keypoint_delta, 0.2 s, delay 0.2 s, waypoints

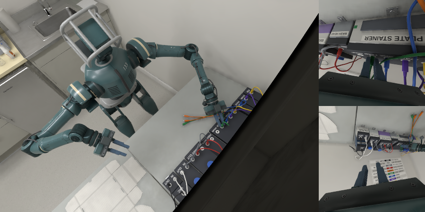R -291 717 256, 78 58 -22, 27 -1 96, 25. L 178 919 445, 28 57 -77, 94 0 34, 11. Base. Camera 1039, -16 82 54, 98 19 0

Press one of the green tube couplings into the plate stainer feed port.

R500500501 L499498502508500503493500498 B500500500
